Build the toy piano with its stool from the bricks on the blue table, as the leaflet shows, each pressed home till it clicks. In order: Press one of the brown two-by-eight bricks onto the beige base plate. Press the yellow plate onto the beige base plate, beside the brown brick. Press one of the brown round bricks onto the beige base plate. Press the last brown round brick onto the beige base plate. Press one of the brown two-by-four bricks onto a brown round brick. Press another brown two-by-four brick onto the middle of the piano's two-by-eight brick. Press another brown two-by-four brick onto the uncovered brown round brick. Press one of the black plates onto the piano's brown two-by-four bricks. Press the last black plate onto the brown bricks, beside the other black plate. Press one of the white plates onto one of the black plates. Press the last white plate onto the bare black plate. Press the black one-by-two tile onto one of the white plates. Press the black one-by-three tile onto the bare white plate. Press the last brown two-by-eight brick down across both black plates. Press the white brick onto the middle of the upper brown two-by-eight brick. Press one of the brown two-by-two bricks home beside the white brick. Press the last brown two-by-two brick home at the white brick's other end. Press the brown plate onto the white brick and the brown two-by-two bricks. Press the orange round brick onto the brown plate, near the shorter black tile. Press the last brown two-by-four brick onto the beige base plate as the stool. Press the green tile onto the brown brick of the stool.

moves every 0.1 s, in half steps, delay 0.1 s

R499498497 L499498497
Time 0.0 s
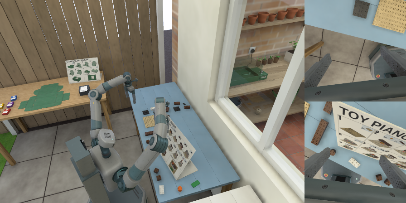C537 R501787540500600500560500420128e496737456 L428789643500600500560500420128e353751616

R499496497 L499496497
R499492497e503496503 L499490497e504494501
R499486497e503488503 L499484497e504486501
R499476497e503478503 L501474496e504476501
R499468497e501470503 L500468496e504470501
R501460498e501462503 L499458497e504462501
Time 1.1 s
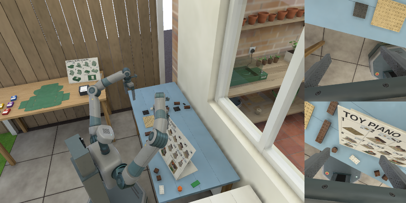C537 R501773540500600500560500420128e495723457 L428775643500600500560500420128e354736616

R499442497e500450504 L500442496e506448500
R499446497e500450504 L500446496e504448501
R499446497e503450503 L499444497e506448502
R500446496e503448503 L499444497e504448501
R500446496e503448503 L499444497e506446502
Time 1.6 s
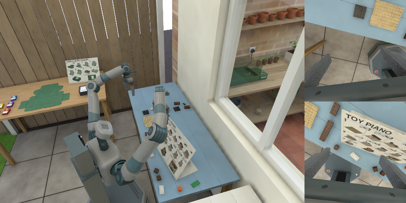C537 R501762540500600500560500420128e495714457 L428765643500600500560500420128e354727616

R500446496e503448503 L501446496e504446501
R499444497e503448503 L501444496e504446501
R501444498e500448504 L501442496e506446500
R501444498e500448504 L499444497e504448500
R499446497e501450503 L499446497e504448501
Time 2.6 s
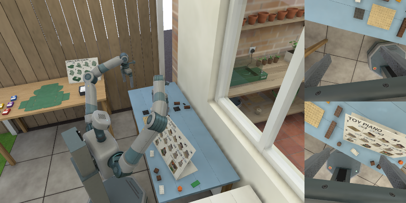C537 R501740540500600500560500420128e495691457 L428742643500600500560500420128e354705616

R499448497e503448503 L499446497e504448501
R499444497e502448505 L499444497e504446501
R499446497e503448503 L499444497e506446502
R500442496e501448503 L500442496e506446500
R500446496e501448503 L500444496e506448502
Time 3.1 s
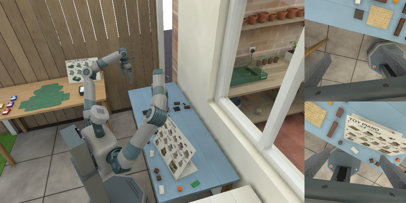C537 R501728540500600500560500420128e495680457 L428731643500600500560500420128e354693616

R500444496e501448503 L500442496e506448500
R501448498e503450503 L499446497e506448502
R501446498e502450505 L499444497e506448502
R499446497e502450505 L501446498e506448500
R500448496e503450503 L500448496e506448502
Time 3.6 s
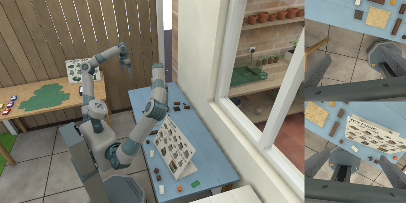C537 R501717540500600500560500420128e495669457 L428719643500600500560500420128e354682616

R500446496e503450503 L500446496e506448500
R500446496e503450503 L500446496e504448501
R499444497e502450505 L500444496e506448500
R499446497e502450505 L500444496e506448500
R499448497e503450503 L499446497e506448502
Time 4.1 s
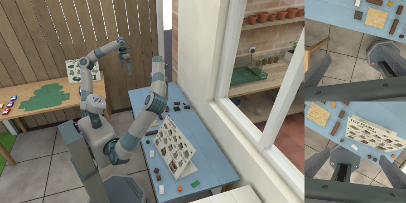C537 R501706540500600500560500420128e495657457 L428708643500600500560500420128e354671616

R500446496e503448503 L499444497e506446502
R500446496e503446503 L499444497e506446502
R500446496e501446503 L500444496e506446502
R500450496e503448503 L500448496e504448501
R500454496e504450501 L500454496e503450503
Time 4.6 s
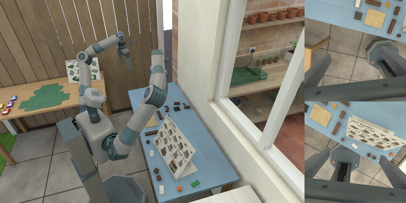C537 R501694540500600500560500420128e495644456 L428696643500600500560500420128e353657616

R500462496e506458502 L500462496e501458503
R499472497e503470503 L500470496e503468503
R499480497e503482503 L499480497e504482501
L499488497
hold
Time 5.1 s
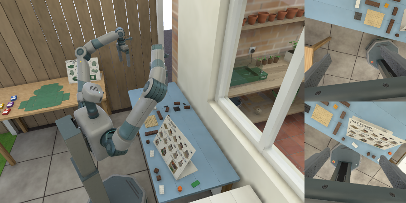C537 R501688540500600500560500420128e496637456 L429690643500600500560500420128e353651616

hold
E500501
E500516
R500498496 E500545
E500579
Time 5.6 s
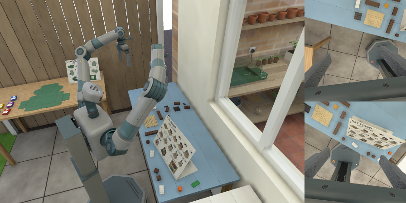C537 R501687540500600500560500420128e496637456 L428689643500600500560500420128e353651616

E500604
E500611
E500597
E500565
hold
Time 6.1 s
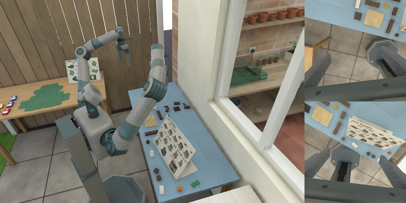C537 R501687540500600500560500420128e496637456 L428689643500600500560500420128e353651616

hold
hold
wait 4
R500492496 L500492496
R500484496e503488503 L500482496e506486500
R500470496e503474503 L500470496e506472502
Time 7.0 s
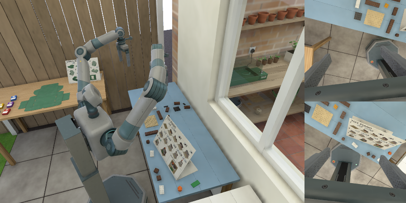C537 R501687540500600500560500420128e496637456 L428689643500600500560500420128e353651616

R499458497e503458503 L500456496e506456502
R500446496e502450505 L500444496e506450500
R500436496e500448506 L499434497e509444499
R500434496e500448506 L499432497e511444498
R499438497e500448506 L500438496e509446499
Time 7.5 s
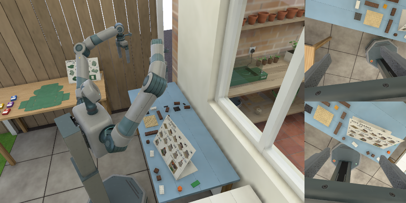C537 R501678540500600500560500420128e496628456 L428680643500600500560500420128e353642616

R499444497e502450505 L500442496e506448500
R500444496e502448505 L500444496e506448500
R500448496e503450503 L500448496e506448502
R500446496e503450503 L500446496e506448502
R500446496e502450505 L500444496e506448500
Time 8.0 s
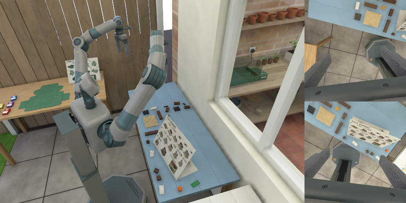C537 R501666540500600500560500420128e495617457 L428668643500600500560500420128e354631616

R500446496e502450505 L500446496e506448500
R500446496e502450505 L500446496e506448500
R500448496e502450505 L500446496e506448502
R500448496e503450503 L500446496e506448502
R500446496e502450505 L500444496e506448502
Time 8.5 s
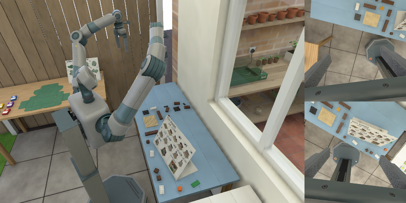C537 R501653540500600500560500420128e495604457 L429655643500600500560500420128e353617616

R498446495e502450505 L500444496e506448500
R498446495e502450505 L500446496e506448502
R497446497e502450505 L500446496e506448500
R500448496e502450505 L500448496e506448502
R500454496e505452504 L500454496e503450503
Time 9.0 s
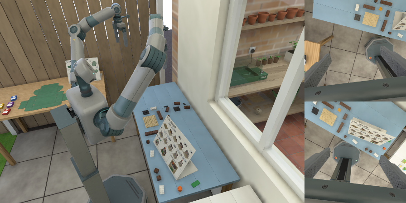C537 R501642540500600500560500420128e495592456 L429644643500600500560500420128e353606616

R500466496e506458502 L500464496e500460504
hold
hold
hold
hold
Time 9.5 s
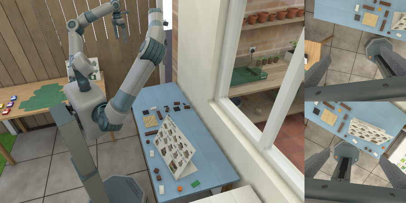C537 R501637540500600500560500420128e496587456 L429639643500600500560500420128e353601617

hold
L498496495
hold
B501501499
B504505495
B509512489
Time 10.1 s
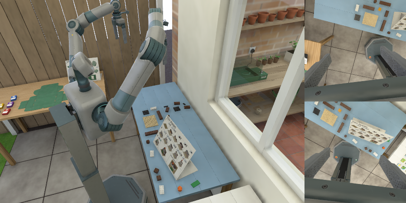C537 R501637540500600500560500420128e496587456 L429639643500600500560500420128e353601617

B515520483
B521527476
B527534470
B532540465
B536545460
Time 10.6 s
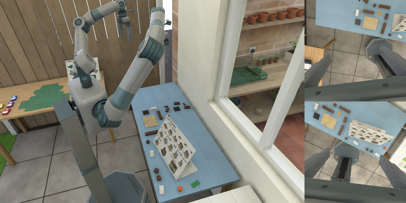C537 R506637545500600500555500416128e494587463 L440639653500600500555500416128e363601632

B540548456
B543552453
B545554450
B546556448
B547557448
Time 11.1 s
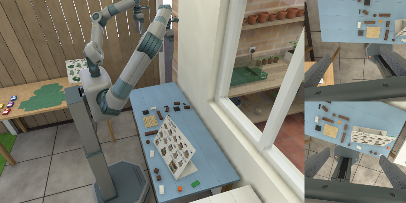C537 R516637558500600500541500409128e492587478 L469639675500600500541500409128e390601667

B547557449
B546555450
B544553452
B541550455
B537546458
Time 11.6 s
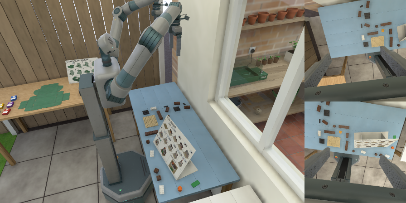C537 R532637571500600500524500403128e493587495 L507639695500600500524500403128e427601699

B533540463
B528535468
B523529474
B518523479
B512515486
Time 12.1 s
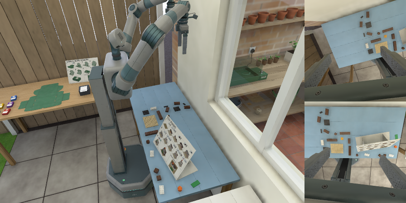C537 R544637577500600500511500401128e496587507 L535639703500600500511500401128e455601718

B506508493
hold
hold
hold
hold
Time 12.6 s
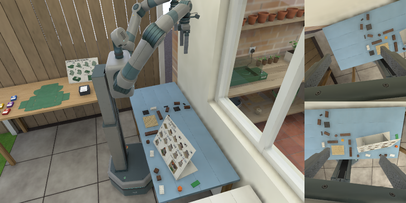C537 R545637577500600500508500400128e496587509 L539639703500600500508500400128e461601722

hold
hold
hold
hold
hold
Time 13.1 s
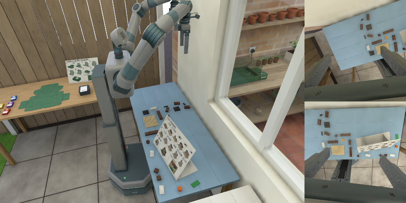C537 R546637578500600500508500400128e497587510 L540639704500600500508500400128e462601722

hold
hold
hold
R492520502500500500460
R482544503500500500460
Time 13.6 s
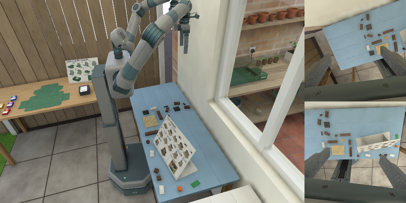C537 R546637577500600500508500400125e497587510 L540639704500600500508500400128e462601722

R465582509500498500460e506510480
R454612513500498500462e508512478 L495496495
R446636517e513514481
R443648519502498500500e522518487
R443652521502496500500e528520497
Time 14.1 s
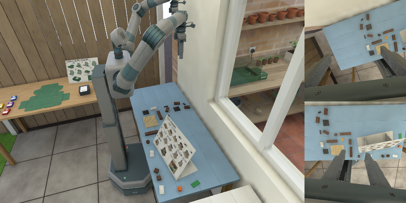C537 R538658581500600499509499400050e498589506 L540639704500600500508500400128e462601722

R441652522e533520510
R441652520e535522524
R441652520500496502500e540522535
R440654518e544524546
R440654516502496500500e546524558
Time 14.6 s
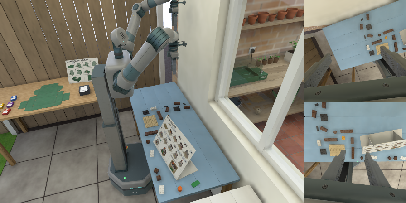C537 R528688585500600499511499401050e503592509 L540639704500600500508500400128e462601722

R441654512502496500500e547526570
R440654508502496500500e547528584
R440654504502496500500e546532601
R441654501502496500500e555548603
R440654498500494500500e578584586
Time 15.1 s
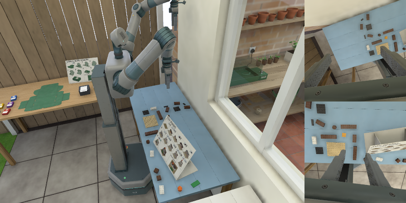C537 R515725588500600499514499401050e515599530 L540639704500600500508500400128e462601722

R440654494e609634556
R441652491502496502500e618670532
R445650489504496499500e607678534
R444650487
R442650485502496498500
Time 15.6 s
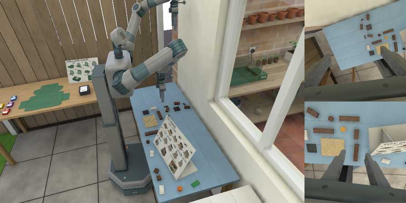C537 R504754587499600499517499402050e533623539 L540639704500600500508500400128e462601722

R440652483
R441652479500496500500e540696527
R442654477502496500500e524698518
R444652472e508692511
R446652472502496498500e497692496
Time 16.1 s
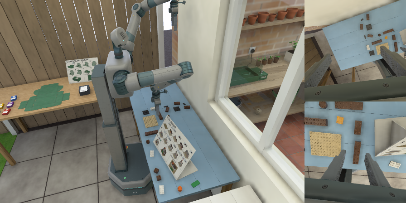C537 R491790583499600500520500402050e545673547 L540639704500600500508500400128e461601722

R446648474e485704456
R446640476e468712421
R449630478500498500500e453704395
R459606480e448664402
R470578483e452618422
